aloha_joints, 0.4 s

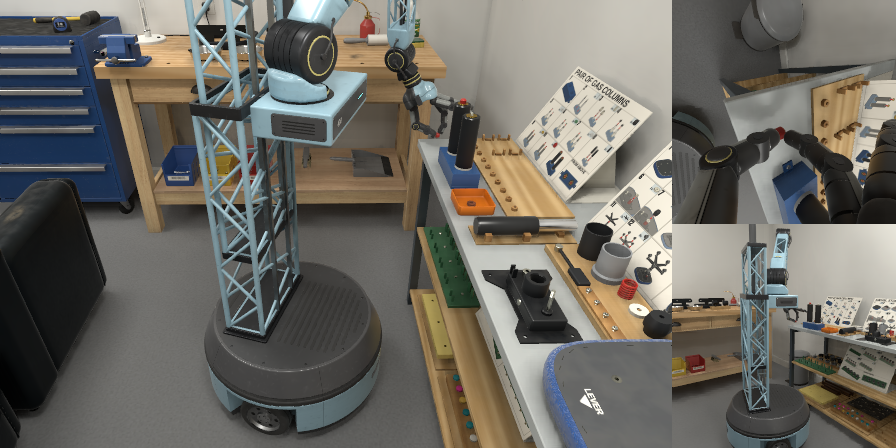R joints -66 42 4 130 77 -30 -17, 371 460 817, 51 6 -86, 85 9 52, 4, tips 0 -18 175, 30 123 158, 0 10 178, -30 125 157. Torso joints 518. Base. Camera 485 -1127 1450, -24 80 -55, 96 29 1
[-1.146, 0.724, 0.067, 2.269, 1.339, -0.531, -0.295, 0.03, 0.000, -0.018, 0.175, 0.030, 0.123, 0.158, 0.000, 0.010, 0.178, -0.030, 0.125, 0.157, 0.518, 0.000, 0.000, 0.000]

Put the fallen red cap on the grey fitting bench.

[-1.136, 0.784, 0.077, 2.256, 1.258, -0.551, -0.210, 0.00, 0.000, -0.015, 0.174, 0.030, 0.126, 0.156, 0.000, 0.006, 0.176, -0.030, 0.125, 0.157, 0.518, 0.000, 0.000, 0.000]
